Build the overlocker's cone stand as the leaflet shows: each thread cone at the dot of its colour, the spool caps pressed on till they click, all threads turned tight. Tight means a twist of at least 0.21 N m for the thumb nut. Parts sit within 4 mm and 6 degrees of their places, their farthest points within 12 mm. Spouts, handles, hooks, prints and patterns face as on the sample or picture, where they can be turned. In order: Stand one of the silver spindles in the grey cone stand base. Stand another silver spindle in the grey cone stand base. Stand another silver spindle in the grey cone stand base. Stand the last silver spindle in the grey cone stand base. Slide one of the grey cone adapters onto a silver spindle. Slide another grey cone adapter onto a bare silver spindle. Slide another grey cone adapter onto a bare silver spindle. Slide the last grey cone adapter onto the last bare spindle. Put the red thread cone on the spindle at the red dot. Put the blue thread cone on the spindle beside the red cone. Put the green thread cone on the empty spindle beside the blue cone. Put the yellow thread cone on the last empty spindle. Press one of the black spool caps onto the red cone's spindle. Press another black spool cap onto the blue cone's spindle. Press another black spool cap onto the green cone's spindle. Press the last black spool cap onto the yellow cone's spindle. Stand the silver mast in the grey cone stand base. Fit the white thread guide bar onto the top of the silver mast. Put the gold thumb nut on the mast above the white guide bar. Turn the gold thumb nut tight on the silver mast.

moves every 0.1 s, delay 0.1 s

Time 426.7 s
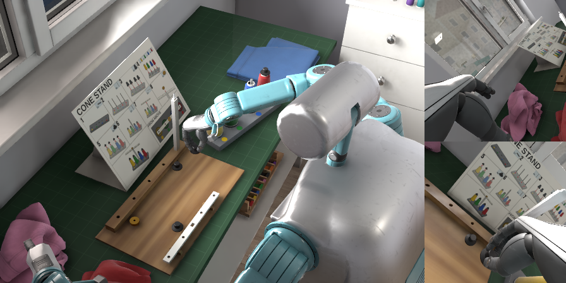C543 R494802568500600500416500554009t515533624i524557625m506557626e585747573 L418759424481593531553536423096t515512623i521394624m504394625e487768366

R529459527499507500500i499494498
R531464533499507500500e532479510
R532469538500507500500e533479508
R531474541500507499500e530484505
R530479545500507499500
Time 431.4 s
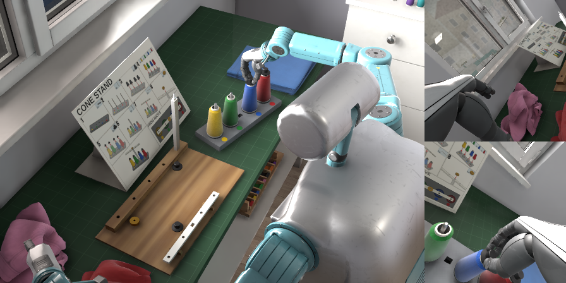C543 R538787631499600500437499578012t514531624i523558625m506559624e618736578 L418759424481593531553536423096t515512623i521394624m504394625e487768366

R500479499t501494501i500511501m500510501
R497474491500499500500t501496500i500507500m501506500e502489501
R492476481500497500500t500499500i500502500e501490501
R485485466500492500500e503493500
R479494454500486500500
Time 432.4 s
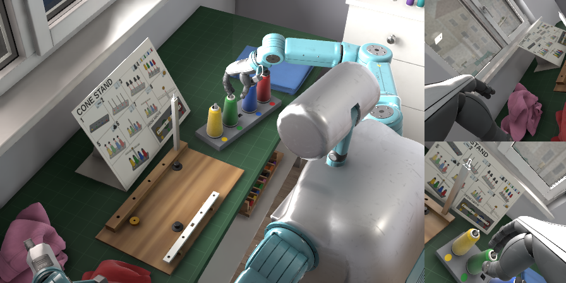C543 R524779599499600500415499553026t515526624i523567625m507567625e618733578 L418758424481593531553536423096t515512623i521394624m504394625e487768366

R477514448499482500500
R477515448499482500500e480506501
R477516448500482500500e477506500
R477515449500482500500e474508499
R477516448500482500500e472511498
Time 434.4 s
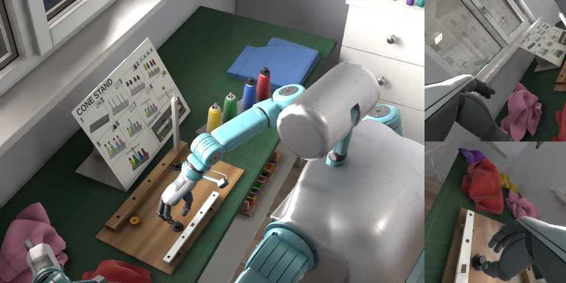C543 R482809504500600500412500452026t515526624i523567625m507567625e561753558 L418758424481593531553536423096t515512623i521394624m504394625e487768366

R500500501
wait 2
R500506501
R500512501
R501517501
R501518500t500502500i500497500m500498500
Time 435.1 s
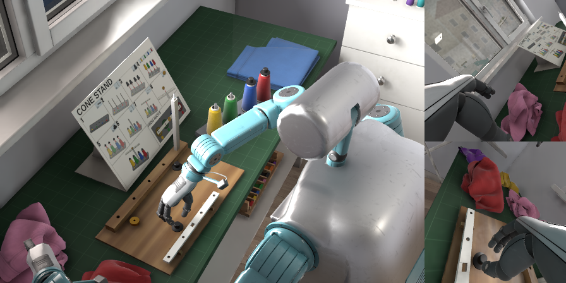C543 R482812504500600500412500452026t515526624i523567625m507567625e562755557 L418759424481593531553536423096t515512623i521394624m504394625e487768366

R500516500t500505500i500495500m500496500
R500512500i500495500
R500507500t500504500i500495500m500496500
Rt500503500i500495500m500496500
Rt500503500i500495500m500496500
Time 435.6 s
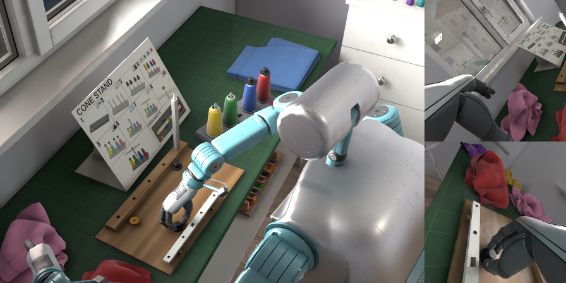C543 R482819505500600500412500452017t515531624i523562626m507563625e562758556 L418759424481593531553536423096t515512623i521394624m504394625e487768366

Rt500503500i500494500m500496500
R500499500t500499500i500500499m500496500
R500497500m500495500
R500489500t501504499i500496499m500500499
R500482500t501510498i499494499m500499499e498488505
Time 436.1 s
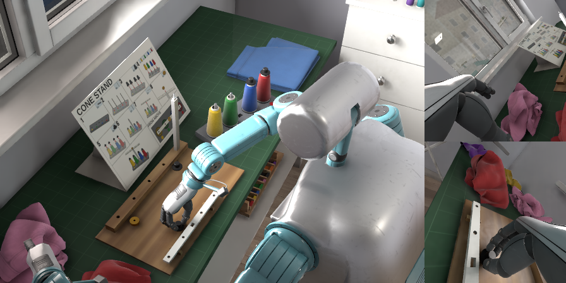C543 R482818504500600500412500452013t515530625i524559625m507558625e562758556 L418759424481593531553536423096t515512623i521394624m504394625e487768366

R500480500m500500499
R500482500t501509498m499498499
R500489500t501509498i499494499m499497499
R500496500i499494498
hold
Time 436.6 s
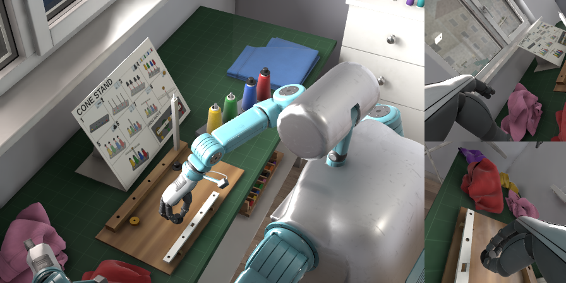C543 R482810504500600500412500452011t515533624i524557626m506559625e562753558 L418759424481593531553536423096t515512623i521394624m504394625e487768366

Rm500496498
hold
R501494503
R502485508t502510497m500497499
R506476519500505500500i499494498
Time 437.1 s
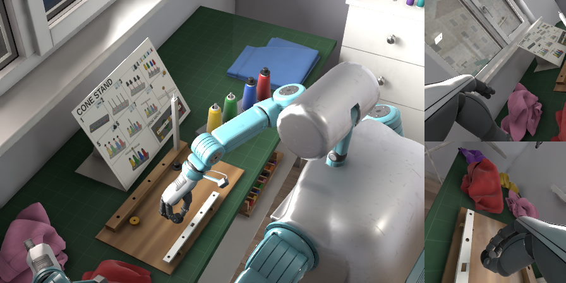C543 R482809505500600500412500452010t514532625i524557626m506558625e562753558 L418759424481593531553536423096t515512623i521394624m504394625e487768366

R511472532500511500500
R514471544500516500500t501510497
R516475550500518500500
R517479553500518500500e533485521
R517481554500518499500t501511497i498493498m500496498e533485519
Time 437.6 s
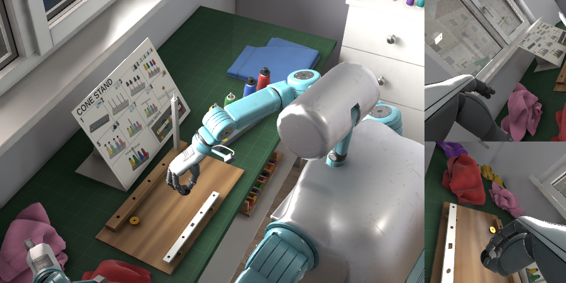C543 R488796522499600500405499470010t515533624i524557626m506559625e573747568 L418759424481593531553537423096t515512623i521394624m504394625e487768366

R517483554500518499500e532487516
R517484554500518500500e531489513
R517485554500518500500e531489511
R518486554500518500500
R518486555500518499500
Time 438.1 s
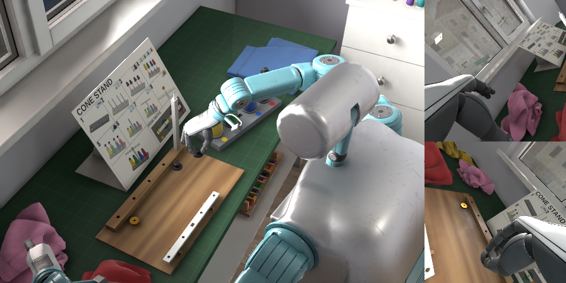C543 R497787550499600500400499502010t514533624i524557626m506559625e589740576 L418759424481593531553537423096t515512623i521394624m504394625e487768366

R518487555500518499500
R518488555500518500500
R517489555501518500500
R517489555501518500500e516491502
R518490555500518500500e513490502
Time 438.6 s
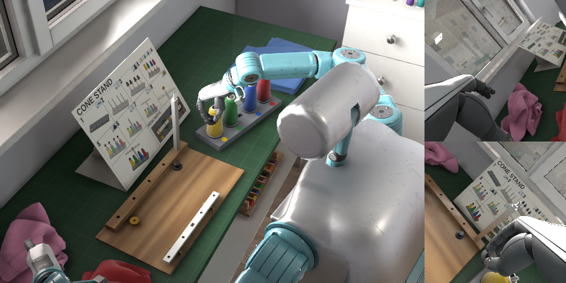C543 R506780579500600499406500534010t514533624i524557626m506559625e602736578 L418759424481593531553537423096t515512623i521394624m504394625e487768366

R518492556500517500500
R518494556500518500500t502511497i498492497
R516497552501516500500
R515502546501511500500
R512507535500506500500
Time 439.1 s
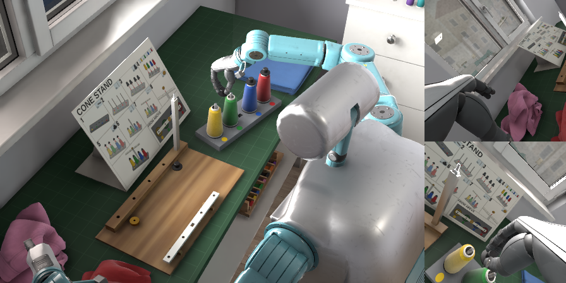C543 R515777607499600499421500561010t514533624i524556626m506559625e606733579 L418759424481593531553536423096t515512623i521394624m504394625e487768366

R507511522500503500500
R503510510
Rt502508498i499494498m500498500
hold
R500500500m500498499
